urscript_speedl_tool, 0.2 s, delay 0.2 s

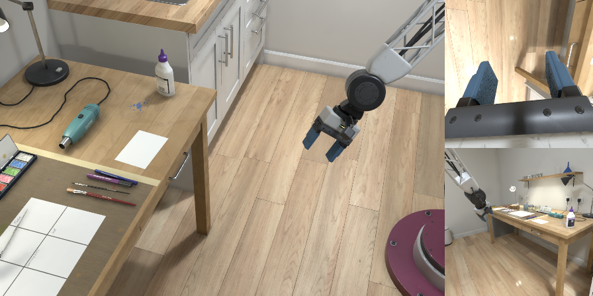R 246 881 956, -53 81 -27, -85 -53 7, 66. Camera 1148, 0 68 74, 100 1 0

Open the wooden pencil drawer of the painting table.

speedl(in_tool([-0.128, 0.070, 0.187, -0.45, -0.26, 0.01]), a=5)
rq_move(95)
